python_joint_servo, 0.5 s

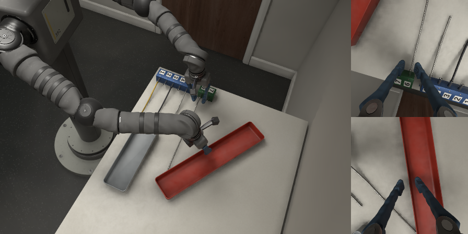R joints 72 23 -62 42 -133 83 -61, 780 -247 876, 30 21 -93, 76 -65 10, 33. L joints 81 -6 -85 36 -133 94 -82, 705 -27 890, 16 -1 -99, -98 10 -16, 28. Camera 782 -810 1998, -12 51 -85, 96 27 3
right.servo_j([1.250, 0.394, -1.086, 0.726, -2.314, 1.447, -1.063])
right.gripper.move(0.033)
left.servo_j([1.418, -0.102, -1.490, 0.622, -2.328, 1.648, -1.429])
left.gripper.move(0.028)

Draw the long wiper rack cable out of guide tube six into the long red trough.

right.servo_j([1.242, 0.323, -1.077, 0.590, -2.296, 1.381, -1.107])
right.gripper.move(0.030)
